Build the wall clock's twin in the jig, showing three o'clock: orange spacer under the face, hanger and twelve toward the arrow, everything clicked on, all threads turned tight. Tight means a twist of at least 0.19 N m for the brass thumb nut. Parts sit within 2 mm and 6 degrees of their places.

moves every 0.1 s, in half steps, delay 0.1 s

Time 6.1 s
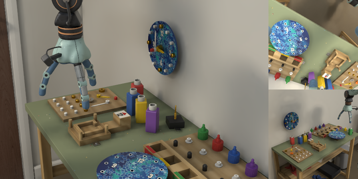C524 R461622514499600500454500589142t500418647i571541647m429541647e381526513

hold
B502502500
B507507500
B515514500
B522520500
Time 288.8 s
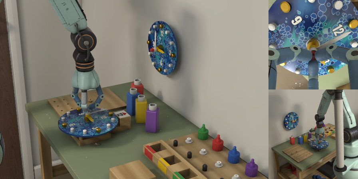C524 R461672587501600500583499445007t500489631i510506632m489506632e417536574

R500516500
R500504500
R500496500
R500490500
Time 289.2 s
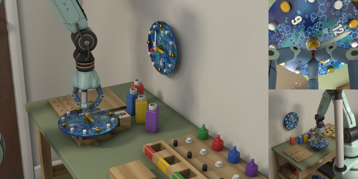C524 R461672587500600500583500445007t500489632i510505633m490506632e417536574

R500490500
hold
hold
R500502500
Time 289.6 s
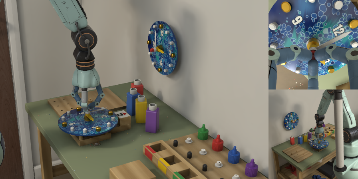C524 R461671587500600500583500445006t500489633i510505633m490506632e416535573

R498508501t500519484i476486475m524486476
Rt500507495i490494493m510495493
Rt500499500i501500500m499500500
Rt500496500i503501500m497501500
Rt500494500i505503500m495503500
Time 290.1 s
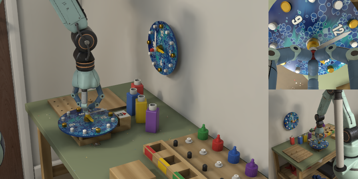C524 R461672587500600500583500445006t500489633i510505633m490506633e417536574

Rt500492500i508505500m492505500
Rt500495500i505503500m495503500
hold
R500498500t500495500i504503500m496502500
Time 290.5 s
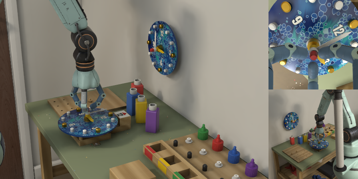C524 R461672587500600500583500445022t500481633i517509633m483509632e417536574

R500486500t500488501i510506500m491506500
R500468500t500490501
R496448498t500494500
R489432493
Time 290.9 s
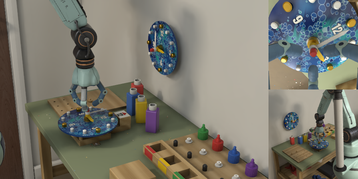C524 R461670587500600500583500445037t500473633i523513633m478513633e414534573

R473422485
R458420478
R448436472
R447458471
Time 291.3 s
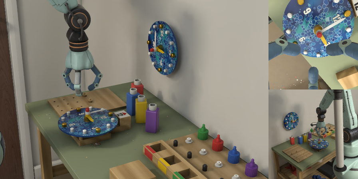C524 R457655585501600500583500445045t500469633i527515633m474515633e398527567

R458482475
R472498484
R486504492
hold
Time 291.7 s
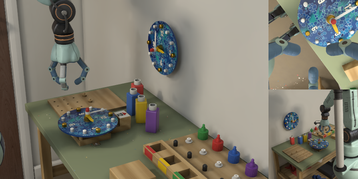C524 R447647580501600500583500445045t500469633i527515633m474515633e386523563

hold
R500500500
hold
hold
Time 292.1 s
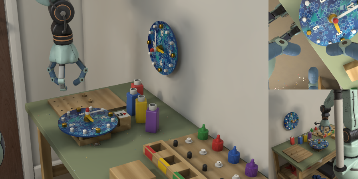C524 R446647579500600500583500445045t500469633i527515633m474515633e386523563

hold
hold
hold
hold
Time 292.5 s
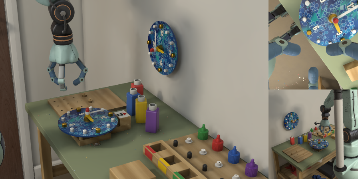C524 R446647579500600500583500445045t500469633i527515633m474515633e386523563

done
